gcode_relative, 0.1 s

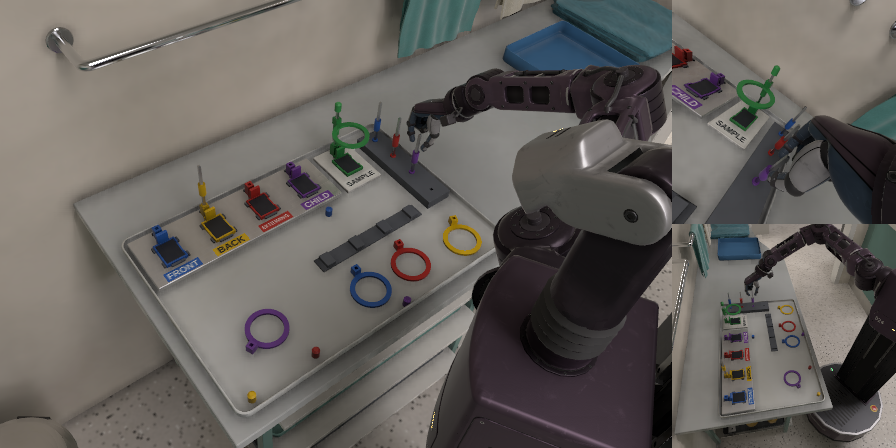R 301 -605 869, 7 12 -99, 87 -50 0, 10, tips 13 23 104, 13 55 105, 5 36 62, -8 34 55, -18 33 50. Base. Camera 160 342 1684, 19 -63 -76, -93 -37 7

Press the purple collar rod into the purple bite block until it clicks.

G91 G1 X-0.2 Y0.4 Z-3.0 A0.0 B0.0 C0.0 S10.1
